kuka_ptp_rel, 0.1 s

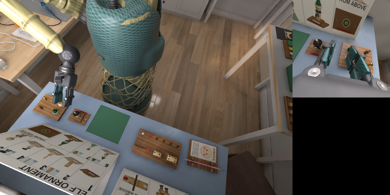R joints 134 17 64 140 58 62 116, 534 110 85, 68 27 -68, 36 -93 -1, 41. Torso joints 408. Base. Camera 521 574 734, -39 -24 -89, -65 76 8

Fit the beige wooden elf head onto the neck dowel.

PTP_REL {A1 -0.06, A2 1.17, A3 -0.79, A4 0.23, A5 -0.37, A6 -0.61, A7 -0.83}
